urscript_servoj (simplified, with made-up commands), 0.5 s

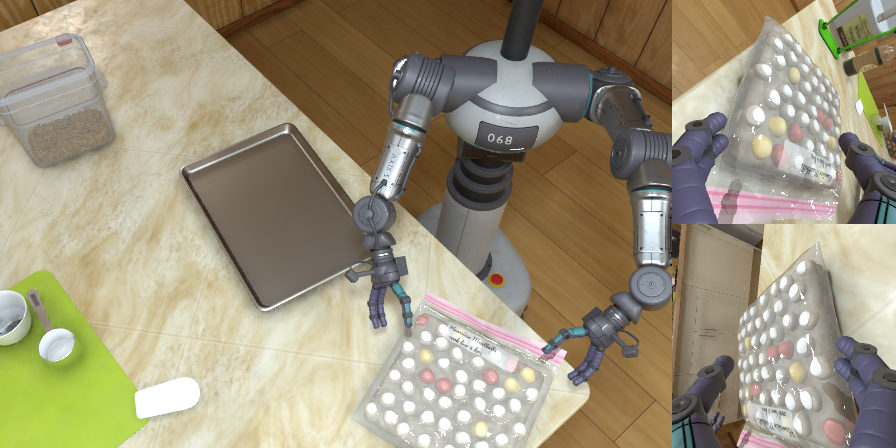R joints 137 -4 -16 88 -71 32 -140, 521 -188 106, 81 26 -52, -31 -57 -77, 63, tips 0 -37 96, 8 37 97, -8 37 97. L joints 116 2 4 47 65 -44 53, 560 74 101, 57 -67 -49, -20 -68 70, 69, tips 0 40 96, 8 -40 96, -8 -40 96. Torso joints 134. Camera 981 -218 1020, -57 -7 -82, -12 99 -1
right: servoj([2.3878, -0.0726, -0.2833, 1.5418, -1.2461, 0.5634, -2.4378])
right: rq_move(61)
right: set_thumb([0.000, -0.037, 0.096])
right: set_index([0.008, 0.037, 0.097])
right: set_middle([-0.008, 0.037, 0.097])
left: servoj([2.0269, 0.0343, 0.0611, 0.8167, 1.1304, -0.7735, 0.9214])
left: rq_move(43)
left: set_thumb([0.000, 0.040, 0.096])
left: set_index([0.008, -0.040, 0.096])
left: set_middle([-0.008, -0.040, 0.096])
set_torso([0.134])

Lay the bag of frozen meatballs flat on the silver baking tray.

right: servoj([2.3240, -0.0564, -0.2801, 1.4575, -1.2655, 0.5926, -2.4632])
right: rq_move(57)
right: set_thumb([0.000, -0.038, 0.096])
right: set_index([0.008, 0.038, 0.097])
right: set_middle([-0.008, 0.038, 0.097])
left: servoj([2.0255, 0.0345, 0.0617, 0.8165, 1.1306, -0.7728, 0.9197])
left: rq_move(44)
